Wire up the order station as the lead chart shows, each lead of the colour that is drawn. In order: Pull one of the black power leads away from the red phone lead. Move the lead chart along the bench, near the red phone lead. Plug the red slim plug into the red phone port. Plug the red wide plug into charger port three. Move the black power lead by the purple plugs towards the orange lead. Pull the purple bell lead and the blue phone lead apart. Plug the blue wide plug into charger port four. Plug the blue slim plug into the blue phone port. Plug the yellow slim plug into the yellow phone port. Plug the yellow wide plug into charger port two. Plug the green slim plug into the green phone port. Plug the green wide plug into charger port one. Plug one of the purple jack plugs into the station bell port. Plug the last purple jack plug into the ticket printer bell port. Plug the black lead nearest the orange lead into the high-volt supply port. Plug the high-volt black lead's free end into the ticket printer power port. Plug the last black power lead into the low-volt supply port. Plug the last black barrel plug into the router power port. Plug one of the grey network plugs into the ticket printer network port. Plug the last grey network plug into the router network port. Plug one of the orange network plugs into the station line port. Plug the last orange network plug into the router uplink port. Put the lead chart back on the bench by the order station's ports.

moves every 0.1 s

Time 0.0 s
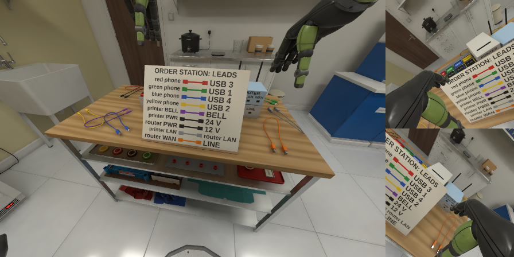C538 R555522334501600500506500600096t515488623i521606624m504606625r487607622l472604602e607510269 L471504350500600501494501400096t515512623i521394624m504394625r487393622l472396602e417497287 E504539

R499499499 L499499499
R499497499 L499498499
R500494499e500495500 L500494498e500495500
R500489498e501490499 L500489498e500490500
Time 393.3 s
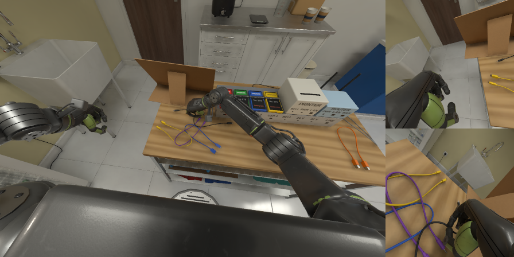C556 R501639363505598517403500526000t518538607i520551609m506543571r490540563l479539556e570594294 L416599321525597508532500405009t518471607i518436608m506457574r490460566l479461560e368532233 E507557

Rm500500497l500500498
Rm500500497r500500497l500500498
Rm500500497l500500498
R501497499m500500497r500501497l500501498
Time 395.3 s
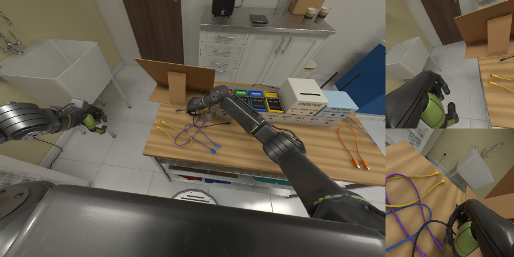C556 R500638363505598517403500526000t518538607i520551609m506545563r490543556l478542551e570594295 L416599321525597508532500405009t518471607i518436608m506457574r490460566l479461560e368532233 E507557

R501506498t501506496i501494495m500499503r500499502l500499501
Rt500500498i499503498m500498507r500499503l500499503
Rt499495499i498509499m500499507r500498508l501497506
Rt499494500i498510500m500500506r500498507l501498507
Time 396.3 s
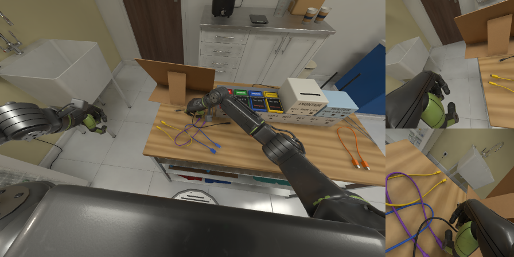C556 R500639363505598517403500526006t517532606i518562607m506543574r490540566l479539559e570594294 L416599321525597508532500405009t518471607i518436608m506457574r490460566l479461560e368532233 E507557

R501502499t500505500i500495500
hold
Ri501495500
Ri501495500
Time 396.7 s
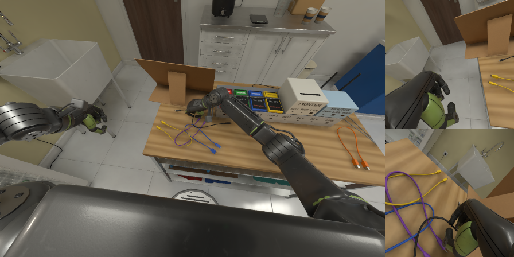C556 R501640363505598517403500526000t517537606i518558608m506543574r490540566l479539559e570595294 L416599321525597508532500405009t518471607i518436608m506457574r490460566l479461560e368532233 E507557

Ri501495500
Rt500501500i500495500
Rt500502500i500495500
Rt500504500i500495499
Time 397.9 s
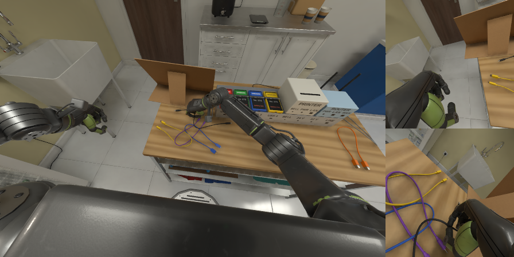C556 R501640363505598517403500526000t518538607i520552608m506543570r490540562l479539556e570595294 L416599321525597508532500405009t518471607i518436608m506457574r490460566l479461560e368532233 E507557

Rm500500497r500500497l500500498
R501498499m500500497r500500497l500500498
R501493499m500500497l500501498
R501487499m500500497r500501497l500501498
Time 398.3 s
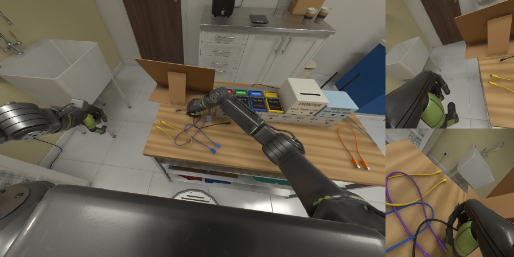C556 R501639363505598517403500526000t518538607i520552608m506543566r490540559l479539553e570594294 L416599321525597508532500405009t518471607i518436608m506457574r490460566l479461560e368532233 E507557

R501484499m500501498
R501483499m500501498l500501499
R500484499r499501499
R501486499m500501499l500501499
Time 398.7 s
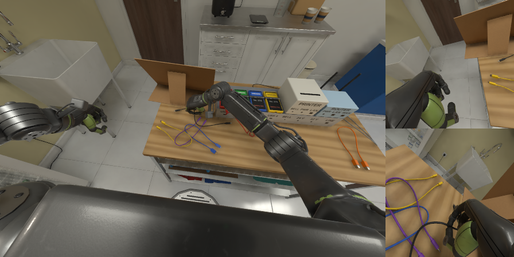C556 R501632363505598517403500526000t518538607i520552608m506544563r490541557l479540552e571592296 L416599321525597508532500405009t518471607i518436608m506457574r490460566l479461560e368532233 E507557

R501491499r499501499l500501499
Rr500502499
Rl500501500
hold
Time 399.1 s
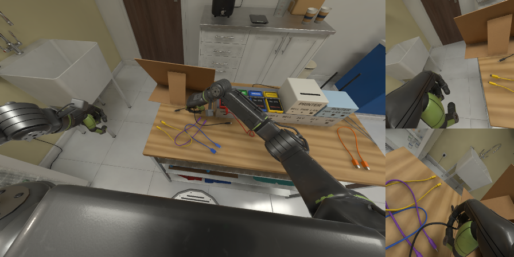C556 R501630363505598517403500526000t518538607i520552608m506545563r490543556l478542551e572591296 L416599321525597508532500405009t518471607i518436608m506457574r490460566l479461560e368532233 E507557

R500497499
R500489498
R499480496
R499473495
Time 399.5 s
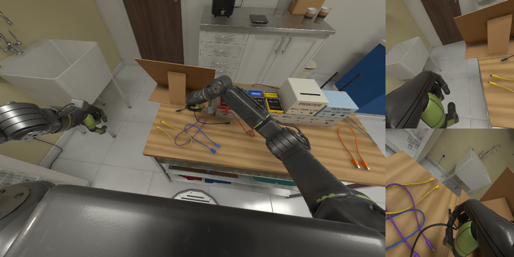C556 R500625362505598517403500526000t518538607i520552608m506545563r490543556l478542551e572590297 L416599320525597508532499405009t518471607i518436608m506457574r490460566l479461560e368532233 E507557

R498470494
R499469493499501500500
R501468492498503501500
R503466491497505502500
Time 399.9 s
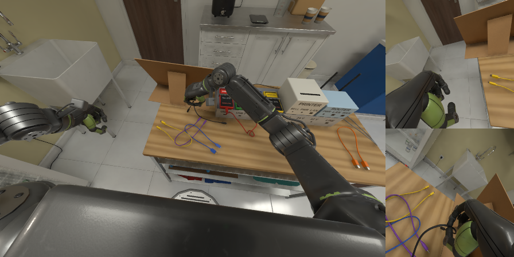C556 R500611359504599515404499529000t518538607i520552608m506545563r490543556l478542551e573586299 L416599320525597508532499405009t518471607i518436608m506457574r490460566l479461560e368532233 E507557

R504465490496508502500
R505464488495509502500
R506464488494510502500e506485505
R507464488494511503500e506485505
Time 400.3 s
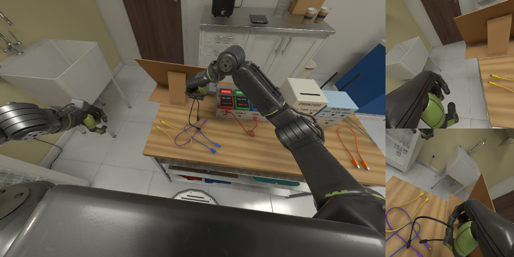C556 R501597355502600507410499543000t518538607i520552608m506545563r490543556l478542551e576581301 L416600321525597508532500405009t518471607i518436608m506457574r490460566l479461560e368532233 E507557

R507465488494511503500e505486505
R507466488494511502500
R506466488494510502500
R505472490496508502500
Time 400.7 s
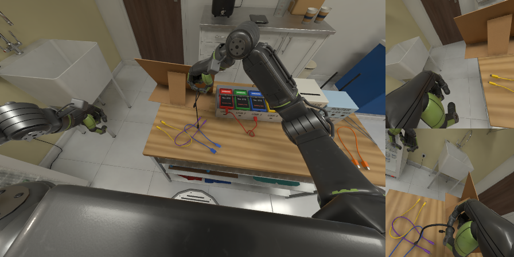C556 R504582350499600499418500557000t518538607i520552608m506545563r490543556l478542551e578575303 L416599320525597508532499405009t518471607i518436608m506457574r490460566l479461560e368532233 E507557

R504481493497506501500
R503489496498503501500
hold
hold
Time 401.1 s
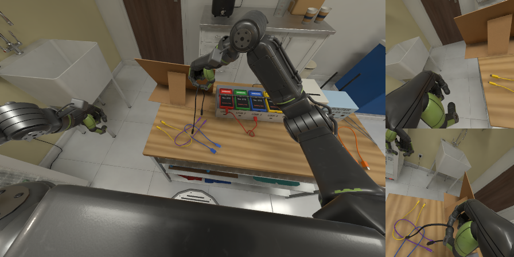C556 R505578349498600497420500560000t518538607i520552608m506545563r490543556l478542551e578572304 L415599321525597508532500405009t518471607i518436608m506457574r490460566l479461560e368532233 E507557

hold
hold
hold
hold
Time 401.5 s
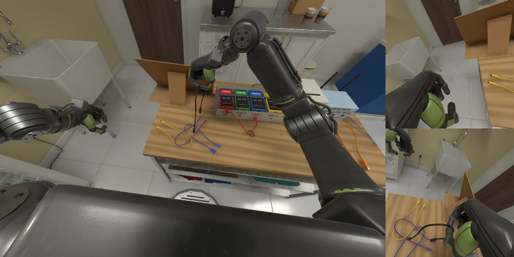C556 R504578349498600497420500560000t518538607i520552608m506545563r490543556l478542551e578572304 L416599321525597508532500405009t518471607i518436608m506457574r490460566l479461560e368532233 E507557

hold
hold
hold
hold
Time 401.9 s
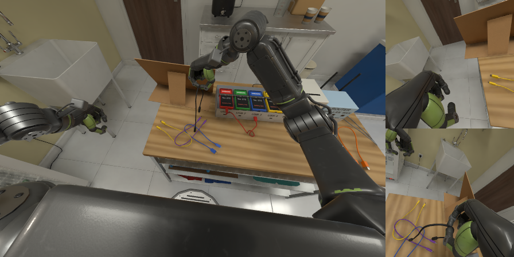C556 R504578349498600497420500560000t518538607i520552608m506545563r490543556l478542551e578572304 L416599321525597508532500405009t518471607i518436608m506457574r490460566l479461560e368532233 E507557

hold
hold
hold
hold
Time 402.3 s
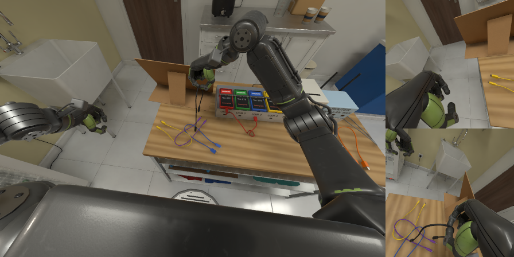C556 R504578349498600497420500560000t518538607i520552608m506545563r490543556l478542551e578572304 L416599321525597508532500405009t518471607i518436608m506457574r490460566l479461560e368532233 E507557

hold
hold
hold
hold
